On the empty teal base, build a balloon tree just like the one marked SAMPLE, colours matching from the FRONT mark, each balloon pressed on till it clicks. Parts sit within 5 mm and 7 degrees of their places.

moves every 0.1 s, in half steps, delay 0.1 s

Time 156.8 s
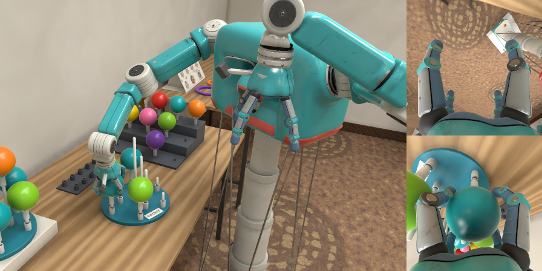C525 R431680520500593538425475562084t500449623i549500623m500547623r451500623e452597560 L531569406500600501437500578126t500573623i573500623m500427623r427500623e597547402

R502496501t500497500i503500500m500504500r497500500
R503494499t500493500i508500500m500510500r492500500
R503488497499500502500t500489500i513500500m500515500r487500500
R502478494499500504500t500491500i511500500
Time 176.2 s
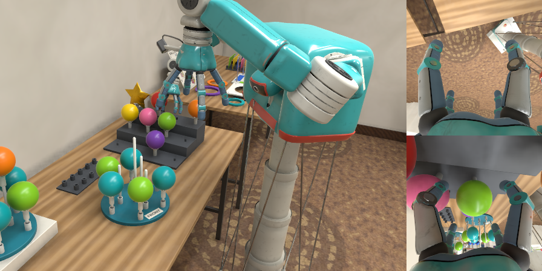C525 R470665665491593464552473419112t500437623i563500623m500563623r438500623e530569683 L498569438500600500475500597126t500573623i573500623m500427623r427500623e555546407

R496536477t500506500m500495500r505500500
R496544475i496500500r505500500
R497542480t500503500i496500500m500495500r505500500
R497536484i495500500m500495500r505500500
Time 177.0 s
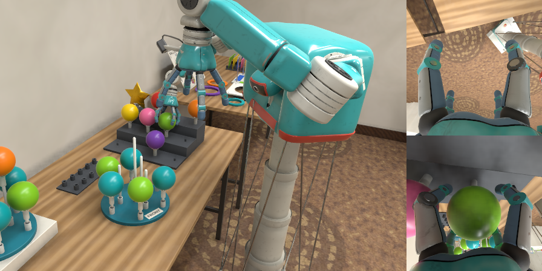C525 R468678659491593464552473419094t500445623i553500623m500552623r448500623e527580679 L498569438500600500475500597126t500573623i573500623m500427623r427500623e555546407

Rt500504500i495500500m500495500r505500500
Rt500504500i495500500m500495500r505500500
Rt500503500i495500500m500495500r505500500
Rt500504500i501500500m500495500r501500500
Rt500502500i495500500r505500500
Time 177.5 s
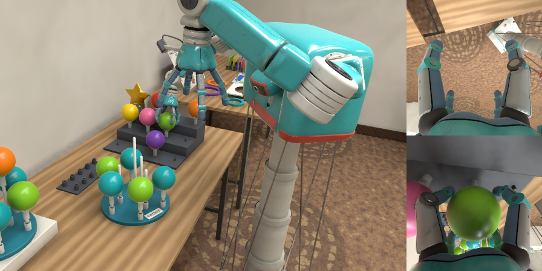C525 R468678659491593464552473419084t500449623i550500623m500547623r452500623e527580679 L498569438500600500475500597126t500573623i573500623m500427623r427500623e555546407

R502496501t500508500i487500499m500487499r513500499
R502484501t500513499i477500497m500479497r522500497
R501470498499502502500t500515499i477500497m500478496r523500496
R505460487
R515456469500500500500
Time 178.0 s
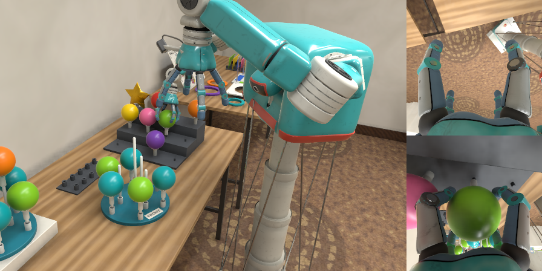C525 R468674658490593464551474418081t500451623i548500623m500545623r453500623e527577680 L498569438500600500475500597126t500573623i573500623m500427623r427500623e555546407

R526460441
R531466415500498500500
R532474401500494500500
R525480396500488500500
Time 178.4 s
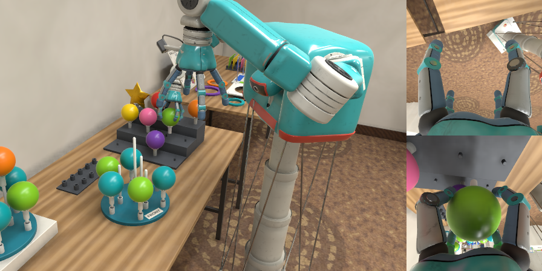C525 R474666641491593464553474419081t500451623i548500623m500545623r454500623e527567682 L498569438500600500475500597126t500573623i573500623m500427623r427500623e555546407

R513490394498480499500
R503500393498472499500
R489506394500468500500
R479508393500468500500
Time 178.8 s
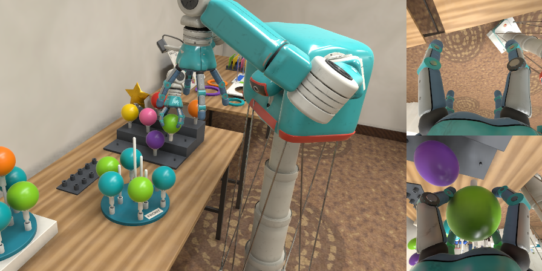C525 R476666620497593462566474429081t500451623i548500623m500545623r454500623e522571679 L498569438500600500475500597126t500573623i573500623m500427623r427500623e555546407

R477508394500480500500
R479504394
R485496395
R489490394500500500500e450528439
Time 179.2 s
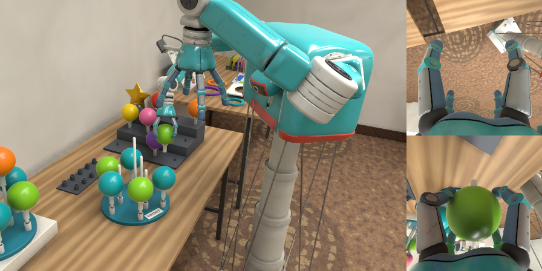C525 R471668597502593462574473438081t500451623i548500623m500545623r454500623e510582668 L498569438500600500475500597126t500573623i573500623m500427623r427500623e555546407

R490488392e451524436
R492488393
R497490397
R498494406
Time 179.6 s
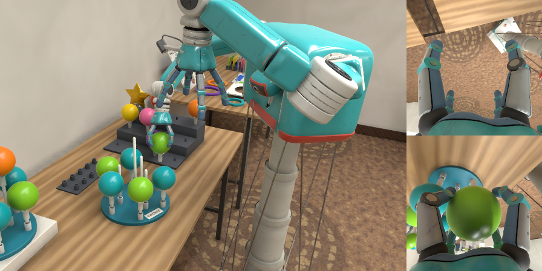C525 R468666573502593462574473438081t500451623i548500623m500545623r454500623e500588654 L498569438500600500475500597126t500573623i573500623m500427623r427500623e555547407

R499504432
R502512460
R502510484
R501502496
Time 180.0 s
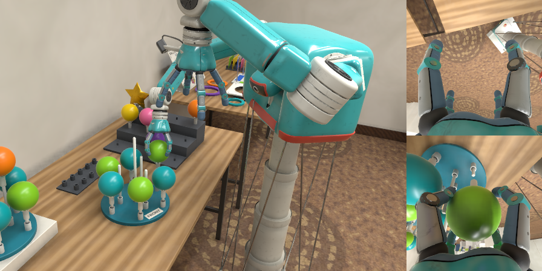C525 R468668560502593463573473438081t500451623i548500623m500545623r454500623e495593642 L498569438500600500475500597126t500573623i573500623m500427623r427500623e555547407

hold
hold
R499516502
R499534502
R502532501
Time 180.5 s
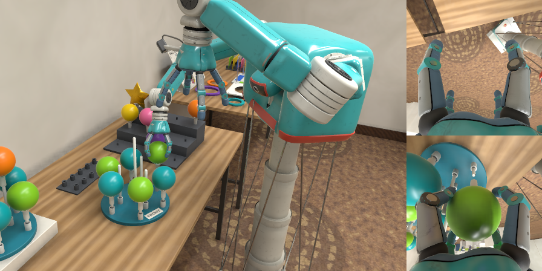C525 R468669560502593462573473438081t500451623i548500623m500545623r454500623e495594641 L498569438500600500475500597126t500573623i573500623m500427623r427500623e555547407

R503522499
R500520500499500502500
R502518501
R502516501
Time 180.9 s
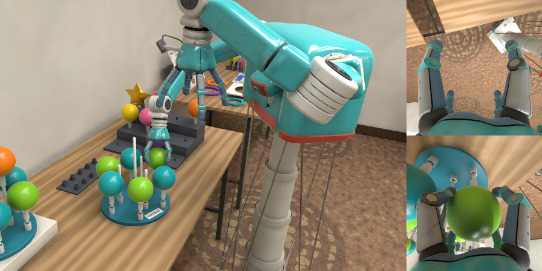C525 R467677560501593462574474438081t500451623i548500623m500545623r454500623e497598639 L498569438500600500475500597126t500573623i573500623m500427623r427500623e555547407

R502516501
R501514498i478499497r522499497
R500510500i478499497r522499497
Ri478499497r522499497
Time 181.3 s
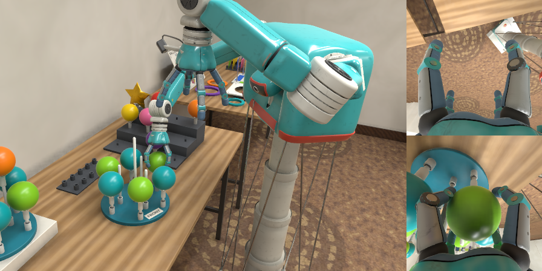C525 R467680559501593462574474438081t500451623i548500623m500545623r454500623e497600638 L498569438500600500475500597126t500573623i573500623m500427623r427500623e555547407

R502500501i478499497r522499497
R502494501i478499497r522499497
R502486501i478499497r522499497
R500480500i478499497r522499497
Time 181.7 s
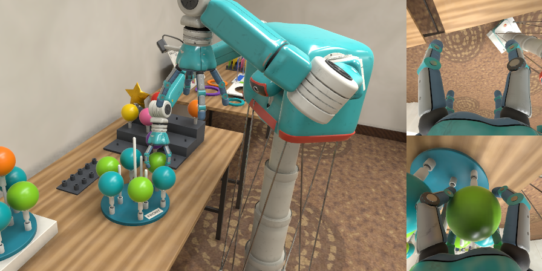C525 R468680560501593462574474438081t500451623i548500623m500545623r454500623e497600638 L498569438500600500475500597126t500573623i573500623m500427623r427500623e555547407

R500482500i478498497m501479497r522499497
R502488501i478498497m501479497r522498497
Ri478498497m501479497r522498497
Ri478498497r522498497
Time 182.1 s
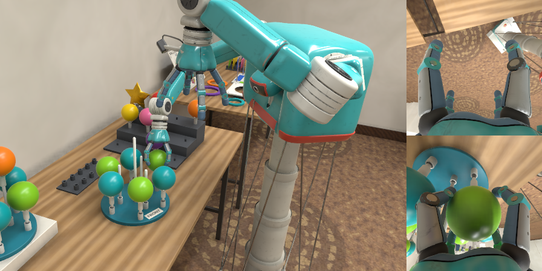C525 R468677559501593462574474438081t500451623i548500623m500545623r454500623e497598639 L498569438500600500475500597126t500573623i573500623m500427623r427500623e555547407

Ri478498497r522498497
R502498501i478498497m501479496r522498496
R500506500i478498497m501479496r522498496
R501512498i478498497r522498497
R503512499i478498497m501479497r522498497
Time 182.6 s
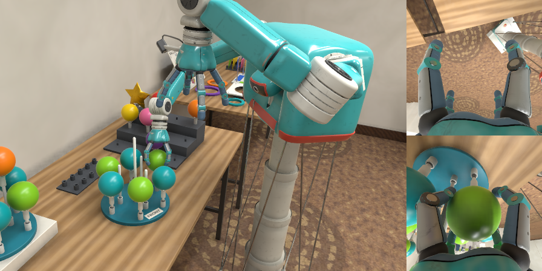C525 R467678559501593462574474438081t500451623i548500623m500545623r454500623e497599638 L498569438500600500475500597126t500573623i573500623m500427623r427500623e555547407

R502508501i478498497m501479497r522498497
R502504501i478498497m501479497r522498497
Ri478498497m501479496r522498496
Ri478498497m501479496r522498496
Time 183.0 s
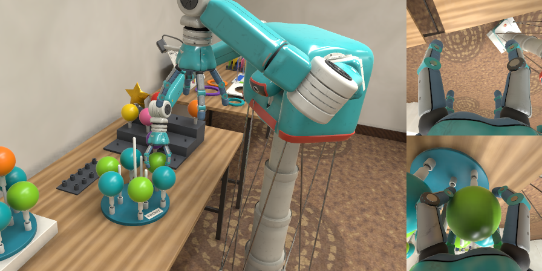C525 R467680559501593462574474438081t500451623i548500623m500545623r454500623e497600638 L498569438500600500475500597126t500573623i573500623m500427623r427500623e555547407

Ri478498497m501479496r522498496
Rt500510499i483499498m501484498r517499498
R500498500t500504500i494499500m500495500r506499500
R500496500t500499500i501500500m500501500r499500500
Rt500498500i502500500m500502500r498500500
Rt500497500i503500500m500503500r497500500
R502494501t500496500i504500500m500504500r496500500
R501492503t500489500i511500500m500514500r487500500
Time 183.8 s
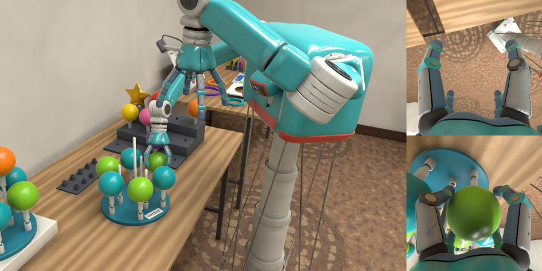C525 R467680559501593462574474438088t500447623i551500623m500549623r450500623e497600638 L498569438500600500475500597126t500573623i573500623m500427623r427500623e555547407

R502482507i511500500m500514500r487500500
R500472511e493480512
R499464515
R502460518
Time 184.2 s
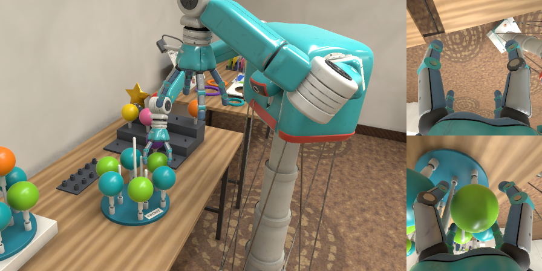C525 R467676561501593462574474438111t500438623i561500623m500562623r438500623e497598640 L498569438500600500475500597126t500573623i573500623m500427623r427500623e555547407

R504456536501498498500
R507450556500494500500
R513452577500486500500
R518460592500476500500
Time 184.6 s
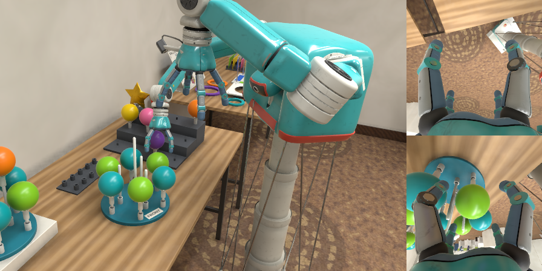C525 R468666570502593462576474440112t500437623i562500623m500563623r437500623e497591648 L498569438501600500475500597126t500573623i573500623m500427623r427500623e555547407

R521464595500470500500
R522466593500466500500
R524468594500464500500
R526468592499464497500
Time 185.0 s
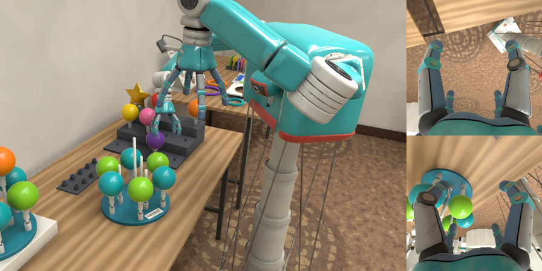C525 R473659591511593464588474459112t500437623i562500623m500563623r437500623e504581663 L498569438500600500475500597126t500573623i573500623m500427623r427500623e555547407

R528468593501464498500
R528472593500466500500
R528474593499466502500
R530474594500464500500
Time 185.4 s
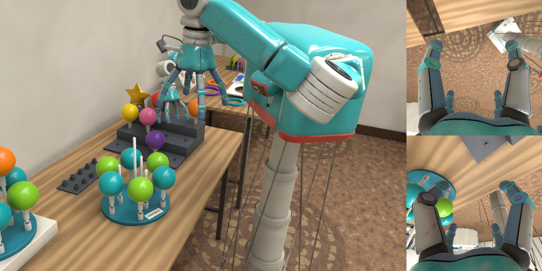C525 R480652614521593469596474486112t500437623i562500623m500563623r437500623e515569675 L498569438500600500475500597126t500573623i573500623m500427623r427500623e555547407

R530476594500464500500
R527480595500464500500
R527482595500464500500
R527486595500464500500
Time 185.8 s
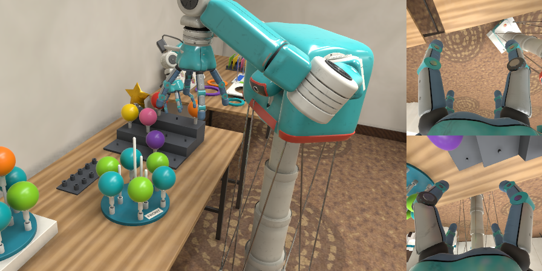C525 R486648635529593476596474513112t500437623i562500623m500563623r437500623e523560680 L498569438500600500475500597126t500573623i573500623m500427623r427500623e555547407

R527490597500464500500
R527494597500464500500
R527498597500464500500
R526502599500466500500
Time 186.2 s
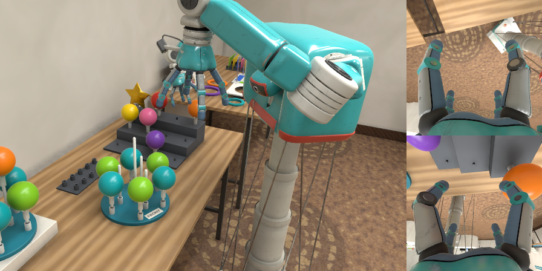C525 R491647654534593483590474535112t500437623i562500623m500563623r437500623e528555682 L498569438500600500475500597126t500573623i573500623m500427623r427500623e555547407

R525510596500472500500
R525518590502480501500
R521524565502488501500
R517526536
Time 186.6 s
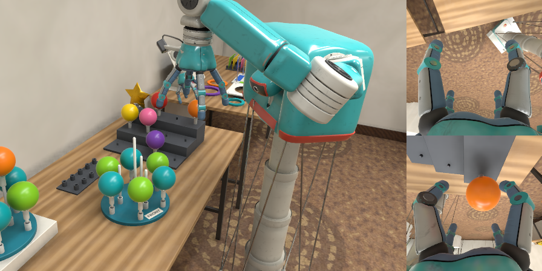C525 R497650675536593490582473551112t500437623i562500623m500563623r437500623e532553684 L498569438500600500475500597126t500573623i573500623m500427623r427500623e555547407

R512518515
hold
hold
hold
hold
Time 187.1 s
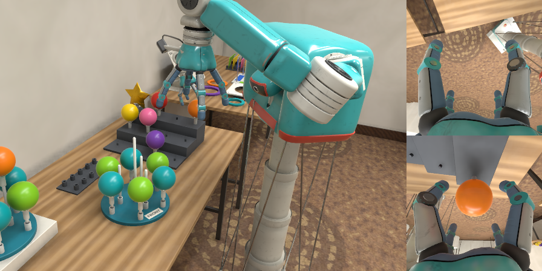C525 R498653678536593491581473552112t500437623i562500623m500563623r437500623e532554684 L498569438500600500475500597126t500573623i573500623m500427623r427500623e555547407

R510516497t500505500i496500500m500496500r504500500
R518536496t500506500i495500500m500495500
R523544496i495500500m500495500r504500500
R520540497i495500500m500495500r504500500
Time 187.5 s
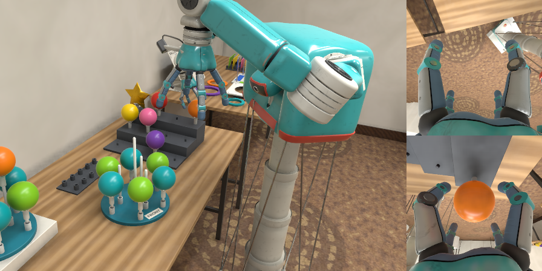C525 R501658677536593491581473552104t500442623i559500623m500559623r440500623e532556684 L498569438500600500475500597126t500573623i573500623m500427623r427500623e555547407

R516534497i495500500m500495500r505500500e494516498
R512524496t500501500i495500500m500495500e492512497
R507512498t500502500i495500500m500495500r505500500
Rt500503500i495500500m500495500r505500500
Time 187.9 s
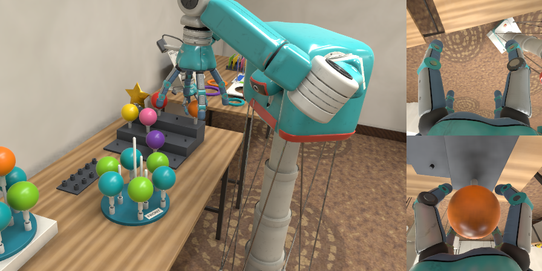C525 R504665676536593491581473552097t500444623i553500623m500554623r445500623e531560684 L498569438500600500475500597126t500573623i573500623m500427623r427500623e555546406

Rt500504500i495500500m500495500r505500500
Rt500504500i495500500m500495500r505500500
Rt500504500i495500500m500495500r505500500
Rt500504500i495500500m500495500r505500500
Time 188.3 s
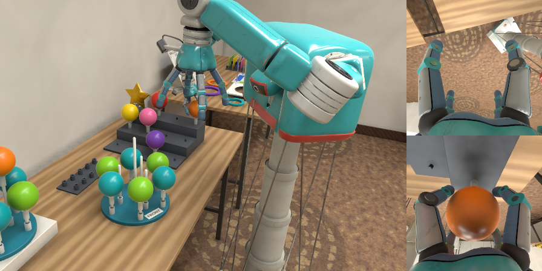C525 R504666676536593491581473552087t500448623i549500623m500548623r450500623e531561684 L498569438500600500475500597126t500573623i573500623m500427623r427500623e555546406

Rt500504500i500500501m500495500r499500500
Rt500502500i495500500r505500500
R500496500t500508500i486500499m500487499r514500499
R500484500t500514499i478500496m500479497r522500497
R501472498t500515499i477500496m500478496r523500497
R497468486
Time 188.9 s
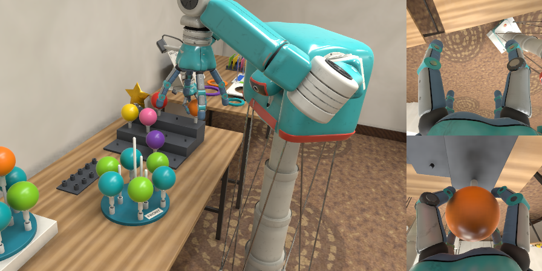C525 R504664676536593491581473552082t500450623i547500623m500545623r452500623e531560684 L498569438500600500475500597126t500573623i573500623m500427623r427500623e555546407

R488468468
R472476441500506500500
R462488418499512502500
R457494408501518503500
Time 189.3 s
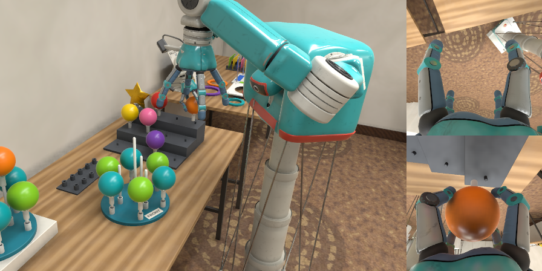C525 R499658666536593490583474549081t500450623i546500623m500545623r452500623e531557684 L498569438500600500475500597126t500573623i573500623m500427623r427500623e555546407

R455494407501524503500
R452494408500528506500
R452496408501530509500
R452496410501532509500
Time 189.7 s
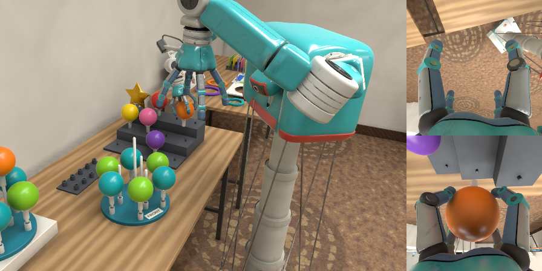C525 R489658646530594484592477533081t500450623i546500623m500545623r452500623e525562681 L498569438500600500475500597126t500573623i573500623m500427623r427500623e555546406

R449494411499532508500
R447492411495530507500
R446492414495530507500
R443492418496532505500
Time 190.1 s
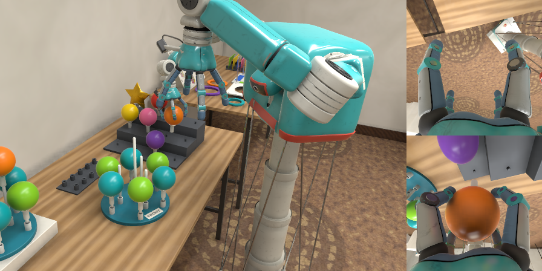C525 R477657626520595477598482510081t500450623i546500623m500545623r452500623e517568676 L498569438500600500475500597126t500573623i573500623m500427623r427500623e555546406

R438490418494532504500e456524463
R436488419493530502500
R434486423494530500500
R431482426494532498500
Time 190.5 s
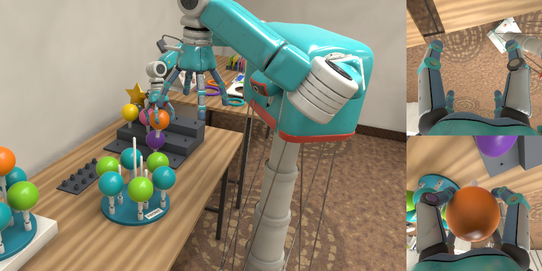C525 R462655608512594469598484488081t500450623i546500623m500545623r452500623e508574668 L498569438500600500475500597126t500573623i573500623m500427623r427500623e555547407

R430480428495532496500
R430478428496530494500
R430478428498530493500
R431474426501530492500
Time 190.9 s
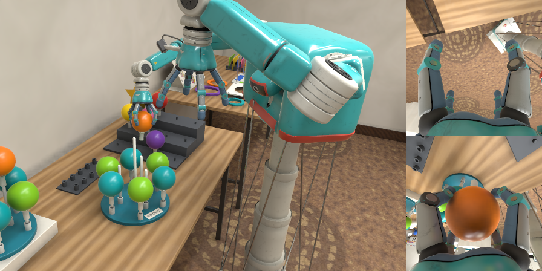C525 R446651592507593464592479466081t500450623i546500623m500545623r452500623e498579656 L498569438500600500475500597126t500573623i573500623m500427623r427500623e555547407

R435472426501530492500
R444470420500530494500
R455470413499528496500
R472470407501522498500i478499497r522499497
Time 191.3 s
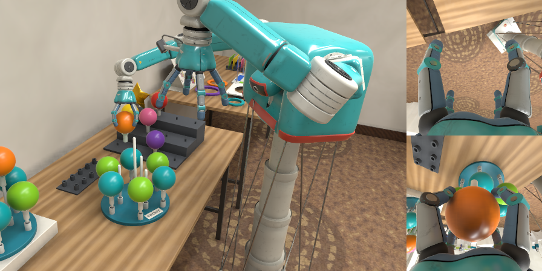C525 R433646574505593462580474446081t500450623i546500623m500545623r452500623e488580638 L498569438500600500475500597126t500573623i573500623m500427623r427500623e555547407

R487472402502516501500i478499497r522499497
R503474399500508500500i478499497r522499497
R515476399i478499497r522499497
R526484405i478498496r522498497
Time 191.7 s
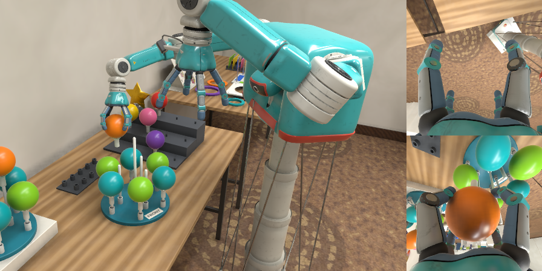C525 R430640552502593462574473438081t500450623i546500623m500545623r452500623e483578621 L498569438500600500475500597126t500573623i573500623m500427623r427500623e555547407

R529490415i478498496r522498497
R524502440i478498496r522498497
R516514468i478498496r522498497
R509512488i478498496r522498497
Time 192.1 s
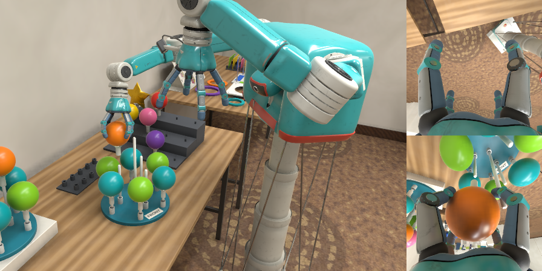C525 R435640536502593462574473438081t500450623i546500623m500545623r452500623e482577609 L498569438500600500475500597126t500573623i573500623m500427623r427500623e555546407

R503502497i478498496r522498497
Ri478498496r522498497
Ri478498496r522498497
R502500501i478498496r522498497
R504516499501500504500i478498496r522498497
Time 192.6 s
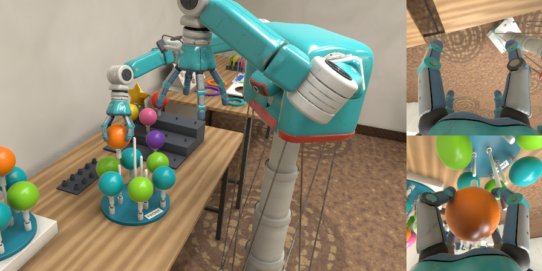C525 R435642535502593462574473438081t500450623i546500623m500545623r452500623e482578608 L498569438500600500475500597126t500573623i573500623m500427623r427500623e555547407

R509532499500500506500i478498496r522498497
R506530500i478498496r522498497
R504522501i478498496r522498497
R502520501i478498496r522498497
